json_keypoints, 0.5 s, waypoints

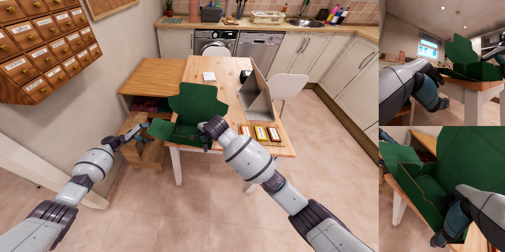R 688 -40 765, -3 -5 -100, 97 22 -4, 102, tips 21 -3 153, 30 119 155, 6 120 154. L 751 281 708, 16 -85 -50, -73 23 -64, 41, tips 21 -27 153, 29 -89 155, 6 -88 154. Base. Head 4 48. Camera 200 5 1425, 67 5 -74, 7 -100 0
{"right": {"points": [691.4, -34.0, 884.5, 628.3, -53.4, 767.1, 747.4, -26.1, 762.2], "thumb": [21.1, -3.2, 153.2], "index": [30.2, 119.2, 154.6], "middle": [6.0, 119.9, 154.1]}, "left": {"points": [731.8, 383.6, 767.8, 729.0, 288.5, 688.7, 773.6, 274.3, 727.5], "thumb": [21.1, -27.3, 152.9], "index": [29.5, -88.5, 154.7], "middle": [5.8, -88.5, 154.1]}, "base": [0.0, 0.0, 0.000], "head": [0.071, 0.837]}

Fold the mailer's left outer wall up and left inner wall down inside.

{"right": {"points": [695.0, -33.4, 871.8, 625.8, -53.6, 757.8, 745.1, -25.8, 746.8], "thumb": [20.9, -2.7, 153.3], "index": [30.0, 119.8, 154.7], "middle": [6.6, 121.0, 155.5]}, "left": {"points": [740.3, 356.0, 815.4, 740.3, 265.1, 731.5, 769.1, 241.5, 778.6], "thumb": [20.9, -27.1, 153.0], "index": [30.5, -87.5, 154.7]}, "head": [0.073, 0.836]}
